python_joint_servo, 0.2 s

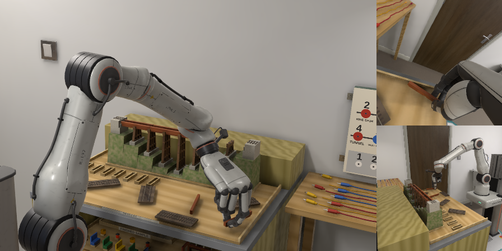R joints 11 14 108 -63 80 91, 526 -232 906, 0 0 -100, -29 -96 0, 3, tips 21 53 176, 34 77 178, 8 77 178, -14 58 83, -30 58 75. Torso joints 428. Base. Camera -714 -717 1597, 85 43 -30, 46 -89 3
arm.servo_j([0.198, 0.248, 1.881, -1.107, 1.404, 1.595])
arm.gripper.move(0.003)
arm.move_thumb(0.021, 0.053, 0.176)
arm.move_index(0.034, 0.077, 0.178)
arm.move_middle(0.008, 0.077, 0.178)
arm.move_ring(-0.014, 0.058, 0.083)
arm.move_little(-0.030, 0.058, 0.075)
torso.move(0.428)
base.move(0.000, 0.000, 0.000)

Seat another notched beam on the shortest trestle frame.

arm.servo_j([0.198, 0.243, 1.872, -1.108, 1.418, 1.579])
arm.gripper.move(0.000)
arm.move_thumb(0.023, 0.072, 0.170)
arm.move_index(0.032, 0.068, 0.175)
arm.move_middle(0.008, 0.069, 0.174)
arm.move_ring(-0.015, 0.059, 0.080)
arm.move_little(-0.030, 0.059, 0.073)
